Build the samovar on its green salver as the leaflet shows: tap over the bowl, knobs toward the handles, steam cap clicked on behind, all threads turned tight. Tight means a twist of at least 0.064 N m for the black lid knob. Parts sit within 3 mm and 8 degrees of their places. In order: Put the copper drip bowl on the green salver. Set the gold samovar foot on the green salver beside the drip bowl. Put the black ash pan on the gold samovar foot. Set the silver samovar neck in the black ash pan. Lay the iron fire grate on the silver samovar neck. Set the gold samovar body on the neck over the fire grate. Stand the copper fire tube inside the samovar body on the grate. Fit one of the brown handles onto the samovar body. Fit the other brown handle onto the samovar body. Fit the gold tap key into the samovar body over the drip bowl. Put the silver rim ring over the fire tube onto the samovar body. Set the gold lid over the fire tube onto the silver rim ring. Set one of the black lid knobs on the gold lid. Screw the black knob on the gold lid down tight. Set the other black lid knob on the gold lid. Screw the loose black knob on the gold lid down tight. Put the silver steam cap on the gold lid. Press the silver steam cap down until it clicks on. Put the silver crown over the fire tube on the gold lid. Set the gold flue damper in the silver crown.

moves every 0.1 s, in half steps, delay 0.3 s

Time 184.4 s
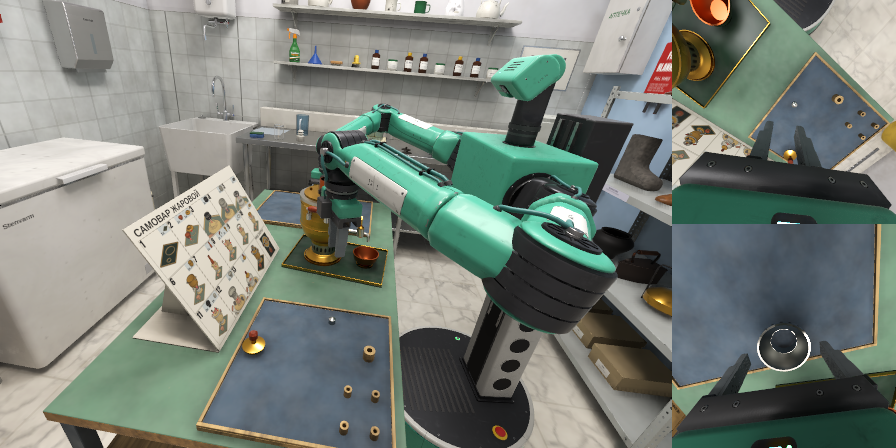C527 R497614524500600500598500478102e552541597 L505588396499600501533501405032e560546322

L504574495e501520498
L503566500
L502562501
L502556501
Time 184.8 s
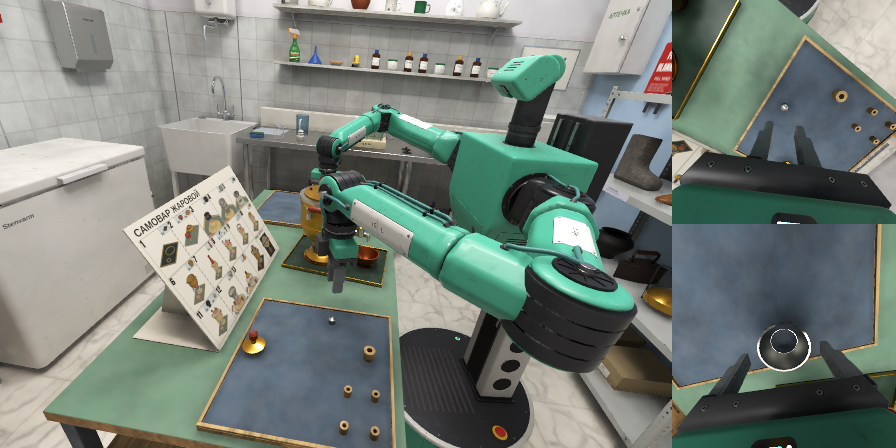C527 R497614524500600500598500478102e552541597 L505604390500600501526501404032e565553318

L502540501
L502522501
L502508501
hold
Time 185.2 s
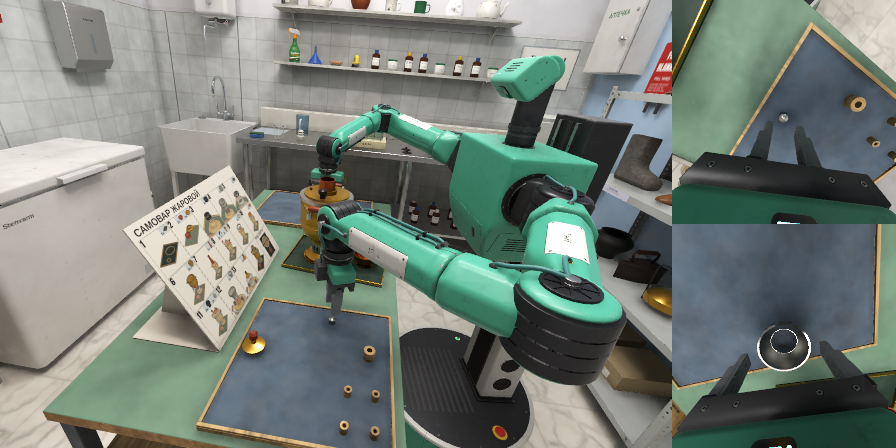C527 R497614524500600500598500478102e553541597 L505620390500600501527501404032e565558318

hold
hold
hold
L500498503
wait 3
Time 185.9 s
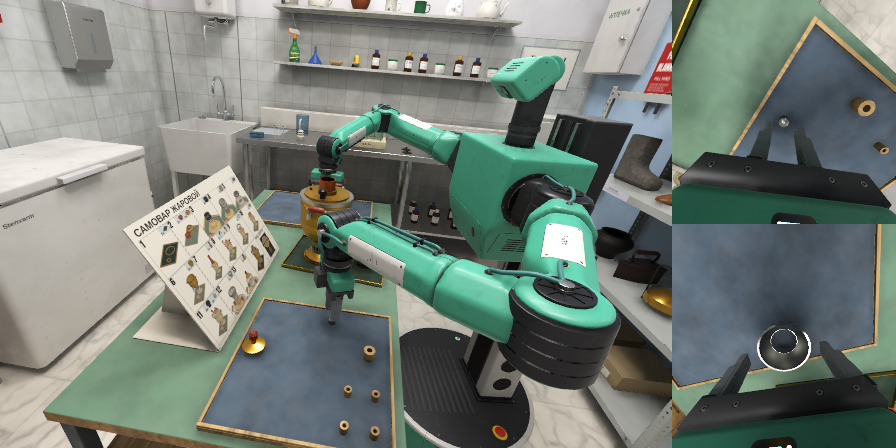C527 R497614524500600500598500478102e553541597 L505623390500600501527501404032e564559318

L504510501
L506522502
L506528499
L503524500
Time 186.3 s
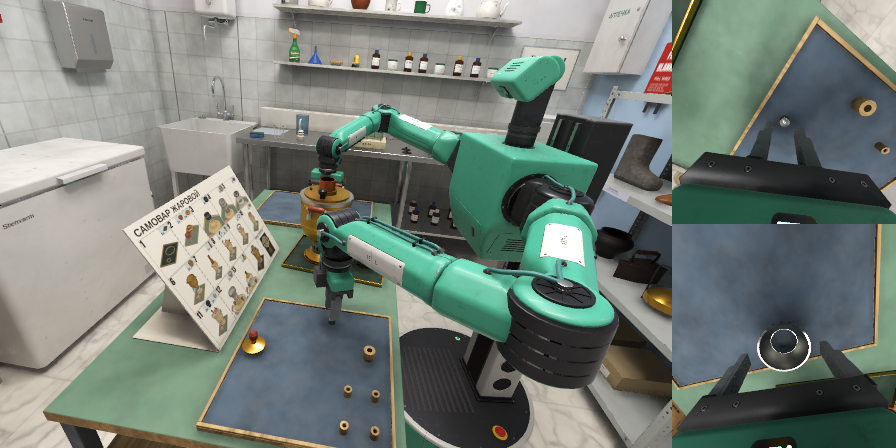C527 R497614524500600500598500478102e553541597 L505623390500600501527501404032e564559318

L503514500
L502504501
hold
hold
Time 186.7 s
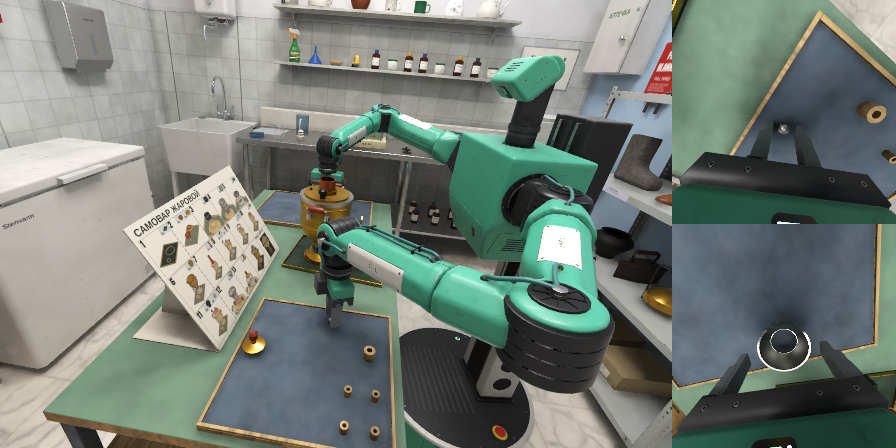C527 R497614524500600500598500478102e553541597 L505629390500600501527501404032e564561318

L502498501500502500468
hold
L503498500500500500500
hold
L502488501
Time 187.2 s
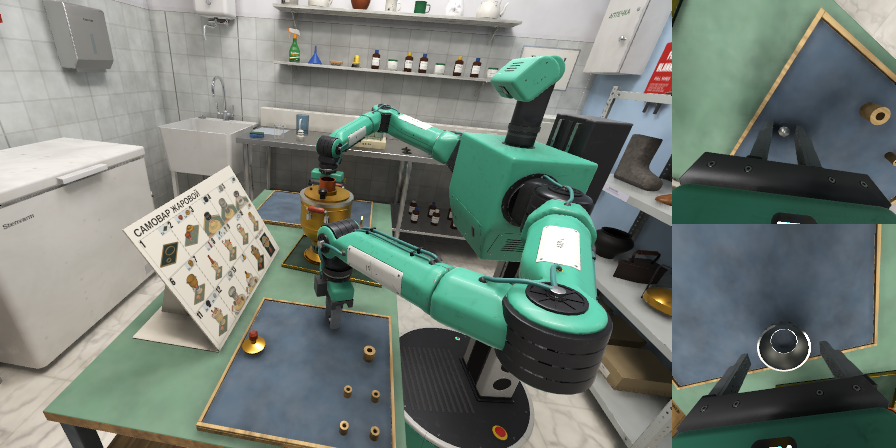C527 R497614524500600500598500478102e553541597 L505629390500600501526501403028e564562318

L500472500
Re497502498 L499448502e499478502
L502426501e499468502
L502410501
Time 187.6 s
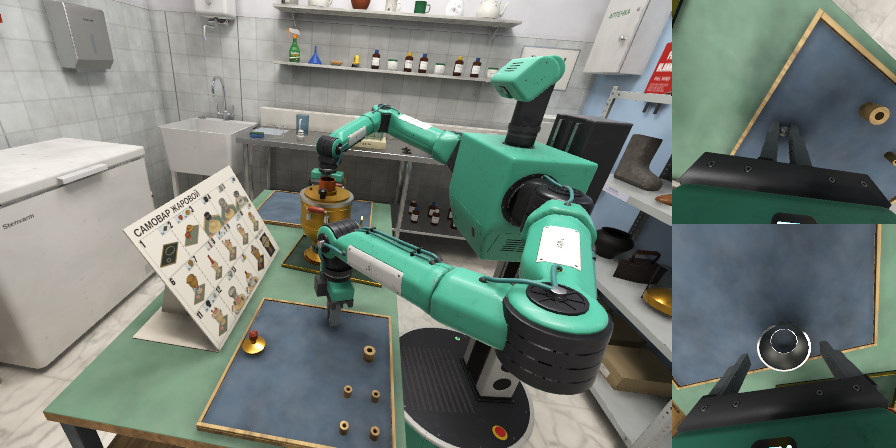C527 R497614524500600500598500478102e553541597 L505629390500600501526501403014e564561318

L500404503
L498402513
L496400526
L491404543500502500500e462458532
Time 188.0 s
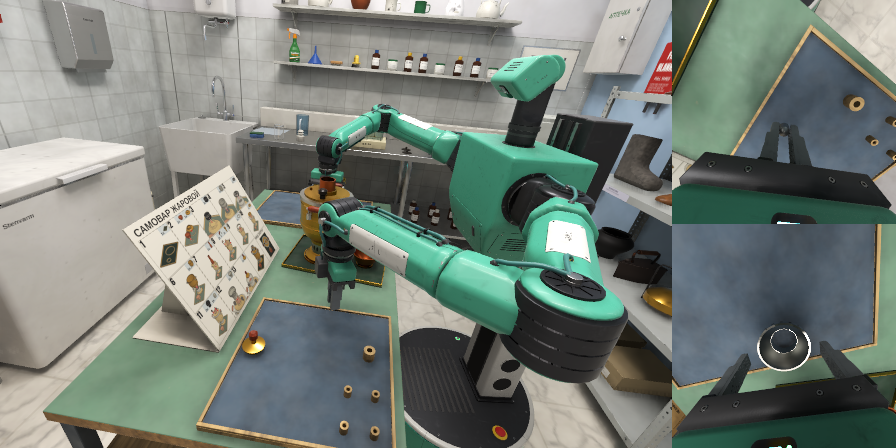C527 R497614524500600500598500478102e552541597 L505617390500600501526501403014e565556318

L486414557e452456542
L482426573500504500500e441460554
L480436586500504500500e434466564
L477444597500504500500e432464574
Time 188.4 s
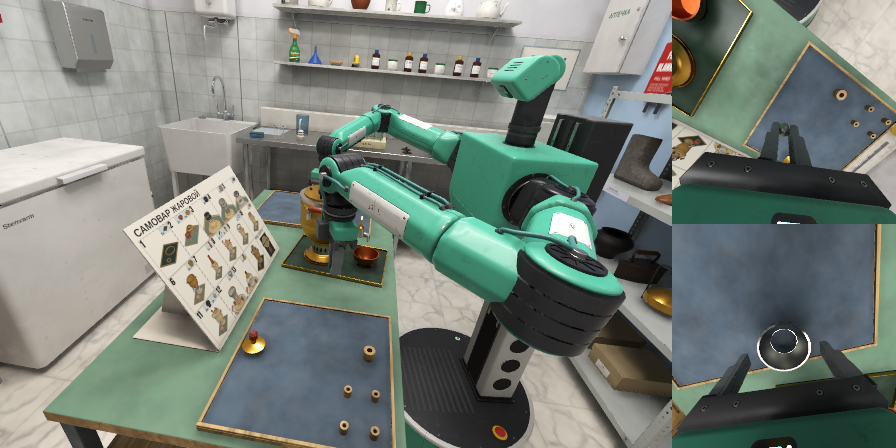C527 R497614524500600500598500478102e552541597 L504594395500600501526501403014e561548321

L475446603500504500500e433464583
L475444607500504500500e436464589
L476444608502506501500e441464596
L476444608e448466596
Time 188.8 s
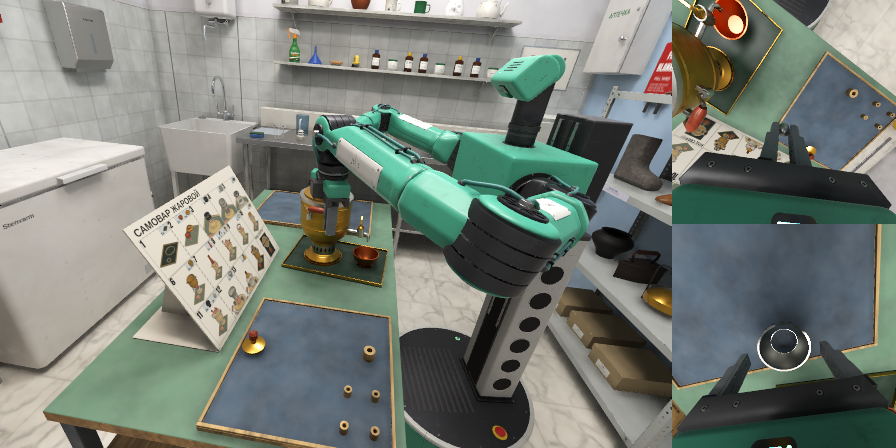C527 R497614524500600500598500478102e552541597 L500580413500600501523501403014e548540334

L476444606500504503500e454466602
L475446603499504502500e460468604
L478454595500506500500e468472600
L480470589e474480595
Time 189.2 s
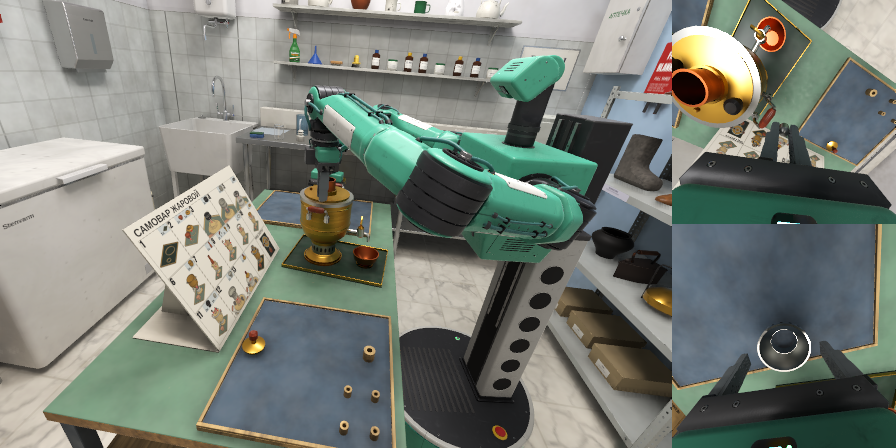C527 R497614524500600500598500478102e553541597 L494569436500600501520501402014e536532354

L481494585502504501500e477494587
L484524570
L489552546
L495560521502502501500
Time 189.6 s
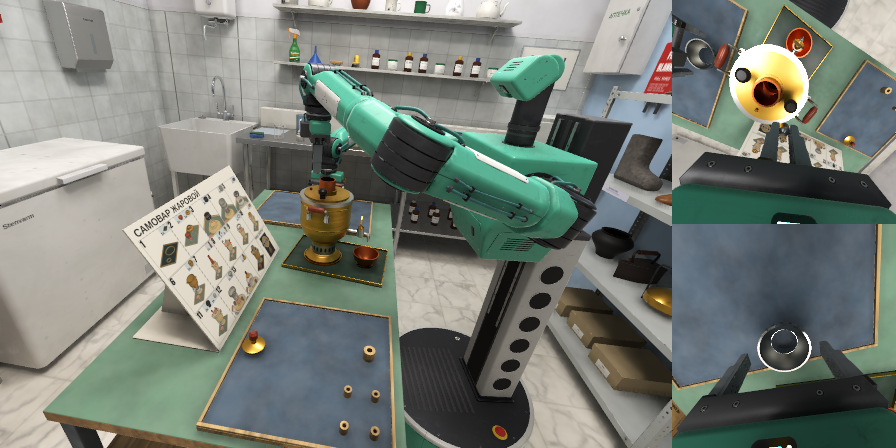C527 R497614524500600500598500478102e552541597 L489559457501600500516500401014e529525375

L498546506
L503526500
hold
hold
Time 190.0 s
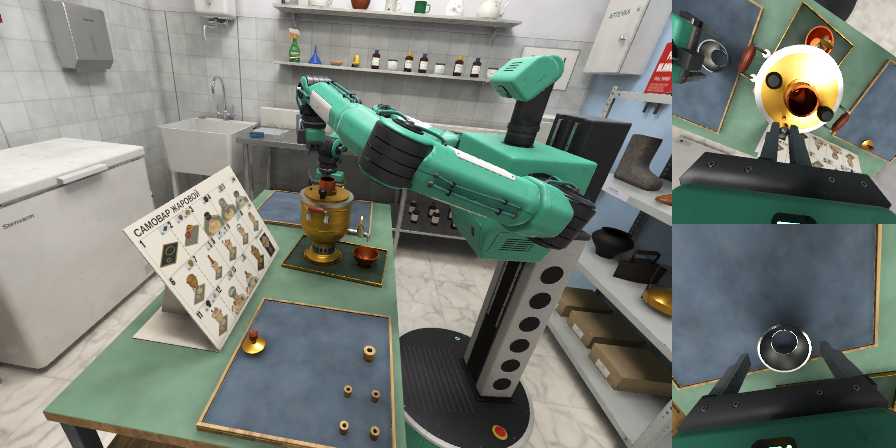C527 R497614524500600500598500478102e553541597 L487568468500600501515501401014e526530384

hold
hold
hold
hold
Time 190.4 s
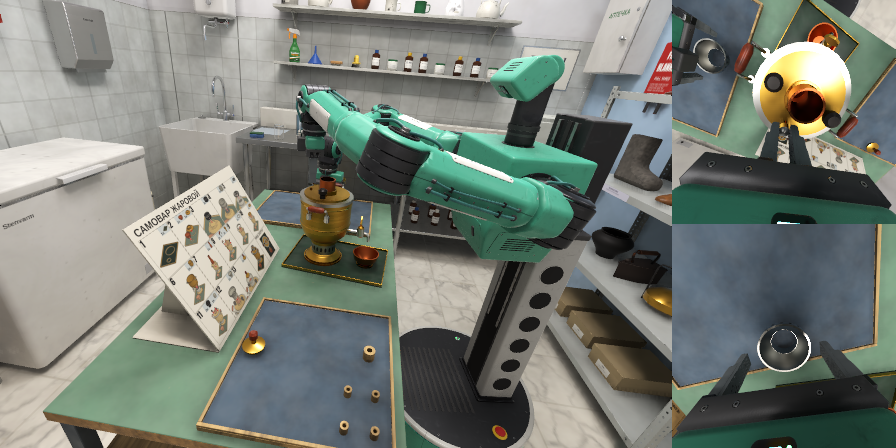C527 R497614524500600500598500478102e553541597 L487572468500600501514501401014e525532384

L502498497
L504500495
hold
L502498497
hold
L501498498
L501502498
L500506497
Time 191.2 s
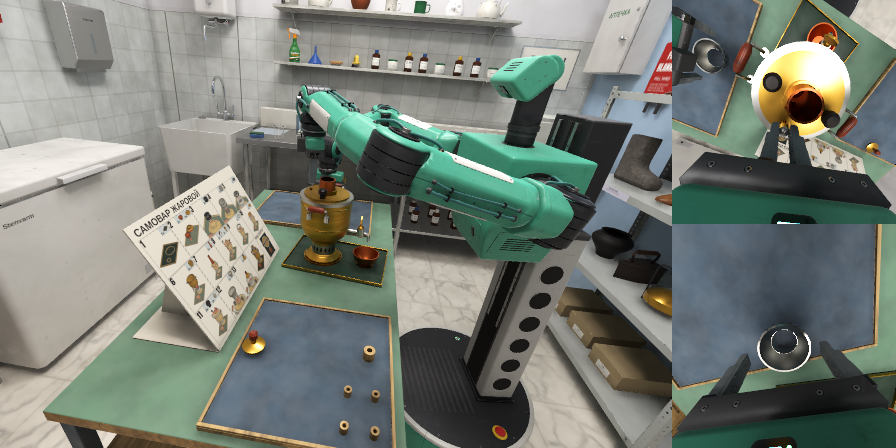C527 R497614524500600500598500478102e553541597 L487572468500600501514501401014e525532384

L501510496500500497500
L501510496
L501510498e499504502
L503508500e500502500
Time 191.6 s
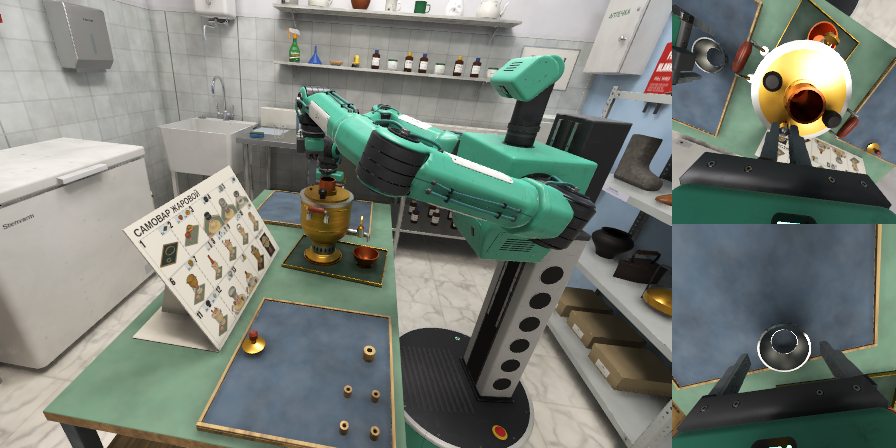C527 R497614524500600500598500478102e553541597 L486573468500600501514501401014e525532384

L504508498e499502502
L502508497
L501508498
L501508498
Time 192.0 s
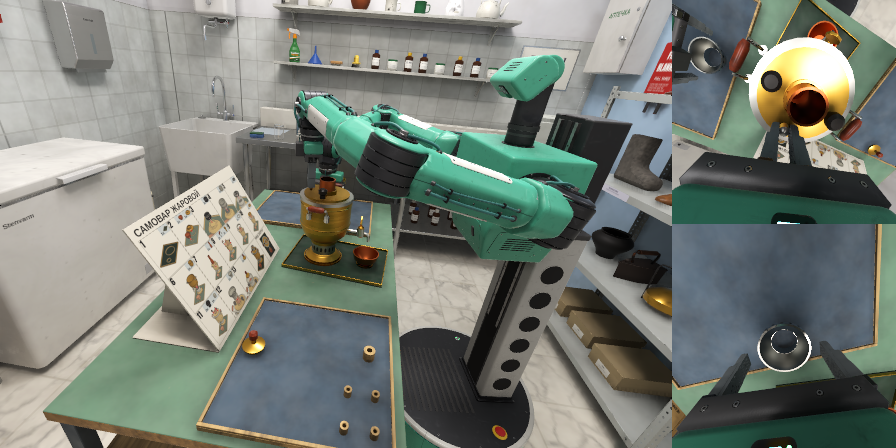C527 R497614524500600500598500478102e553541597 L486575468501600501514500401014e525533384

hold
hold
hold
L501498498
